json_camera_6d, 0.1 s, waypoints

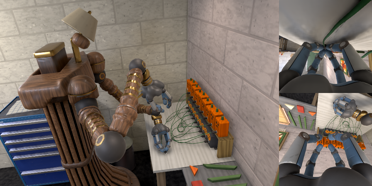R 132 73 1095, 50 70 51, 35 -70 62, 35, tips 0 -27 179, 27 0 179, 0 27 178, -27 0 178. L 176 387 1354, 21 90 -39, 62 18 76, 5, tips 0 16 175, 17 -5 176, 2 -9 172, -9 2 172. Base. Camera 986, -10 -89 -44
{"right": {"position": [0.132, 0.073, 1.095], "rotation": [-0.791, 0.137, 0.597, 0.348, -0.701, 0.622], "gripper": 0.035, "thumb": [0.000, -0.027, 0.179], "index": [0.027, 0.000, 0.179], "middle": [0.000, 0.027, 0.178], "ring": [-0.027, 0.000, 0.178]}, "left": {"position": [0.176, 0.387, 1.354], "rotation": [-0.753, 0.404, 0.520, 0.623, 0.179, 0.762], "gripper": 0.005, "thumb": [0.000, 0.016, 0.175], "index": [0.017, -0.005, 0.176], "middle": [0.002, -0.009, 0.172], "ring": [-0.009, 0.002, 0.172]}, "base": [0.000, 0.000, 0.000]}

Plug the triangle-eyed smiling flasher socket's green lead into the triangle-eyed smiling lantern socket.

{"right": {"position": [0.132, 0.072, 1.096], "rotation": [-0.791, 0.136, 0.597, 0.348, -0.701, 0.622], "gripper": 0.034, "thumb": [0.000, -0.026, 0.178], "index": [0.027, 0.000, 0.179], "middle": [0.000, 0.027, 0.179], "ring": [-0.027, 0.000, 0.178]}, "left": {"position": [0.174, 0.369, 1.346], "rotation": [-0.754, 0.401, 0.521, 0.622, 0.180, 0.762], "gripper": 0.000, "thumb": [0.000, 0.012, 0.174], "index": [0.009, 0.004, 0.172], "middle": [0.000, -0.009, 0.172], "ring": [-0.009, 0.000, 0.172]}, "base": [0.000, 0.000, 0.000]}
